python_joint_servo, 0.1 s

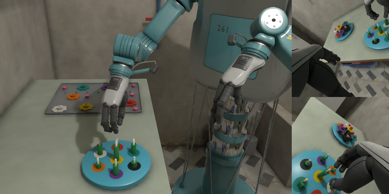R joints 42 18 -38 91 25 -74 17, 557 -105 907, 0 0 -100, 93 37 0, 24, tips 15 27 124, 24 67 125, 6 67 125. L joints 37 29 -47 139 17 -113 58, 388 132 990, 0 0 -100, -100 0 0, 96, tips 15 12 123, 21 -106 124, 4 -106 125. Torso joints 352. Base. Camera 931 357 1290, -65 -61 -44, -69 72 2
right.servo_j([0.726, 0.306, -0.660, 1.596, 0.444, -1.293, 0.295])
right.gripper.move(0.024)
right.move_thumb(0.015, 0.027, 0.124)
right.move_index(0.024, 0.067, 0.125)
right.move_middle(0.006, 0.067, 0.125)
left.servo_j([0.654, 0.511, -0.814, 2.427, 0.301, -1.968, 1.019])
left.gripper.move(0.096)
left.move_thumb(0.015, 0.012, 0.123)
left.move_index(0.021, -0.106, 0.124)
left.move_middle(0.004, -0.106, 0.125)
torso.move(0.352)
base.move(0.000, 0.000, 0.000)

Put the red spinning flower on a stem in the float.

right.servo_j([0.700, 0.337, -0.650, 1.648, 0.455, -1.309, 0.299])
